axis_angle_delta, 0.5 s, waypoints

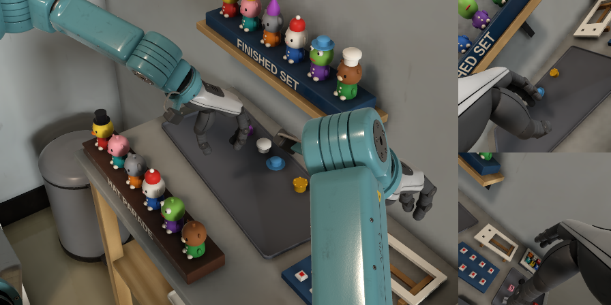R 570 -274 249, 0 0 -100, 100 0 0, 96, tips 15 -12 123, 21 106 124, 4 106 125. L 586 104 111, -1 0 -100, -98 21 1, 38, tips 15 -20 124, 24 -73 125, 6 -73 126. Base. Camera 120 -591 832, 43 61 -66, 82 -57 0

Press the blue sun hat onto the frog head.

right position: 0.0 0.0 0.1
left position: 12.3 -0.8 -6.6; rotation: 0.02 -0.16 0.99 2.5; thumb: 0.0 0.0 0.0; index: 0.0 0.0 0.0; middle: 0.0 0.0 0.0
base: 0.0 0.0 0.0
